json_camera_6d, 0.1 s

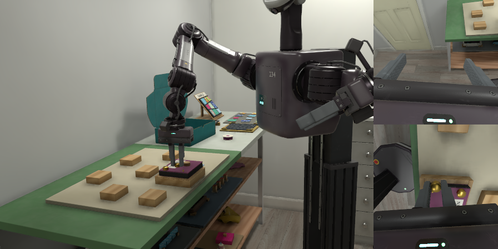R -32 129 1287, 4 98 20, -96 -1 27, 19. L 234 -3 743, -83 48 30, 36 3 93, 110. Base. Camera 491, -5 -98 -20
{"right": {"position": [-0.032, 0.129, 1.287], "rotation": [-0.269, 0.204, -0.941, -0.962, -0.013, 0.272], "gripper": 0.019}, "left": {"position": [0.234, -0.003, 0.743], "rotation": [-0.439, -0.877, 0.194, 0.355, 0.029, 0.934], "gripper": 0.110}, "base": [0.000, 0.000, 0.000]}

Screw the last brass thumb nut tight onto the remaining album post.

{"right": {"position": [-0.031, 0.122, 1.288], "rotation": [-0.124, 0.205, -0.971, -0.991, 0.019, 0.130], "gripper": 0.000}, "left": {"position": [0.233, -0.002, 0.742], "rotation": [-0.439, -0.877, 0.195, 0.355, 0.030, 0.934], "gripper": 0.110}, "base": [0.000, 0.000, 0.001]}
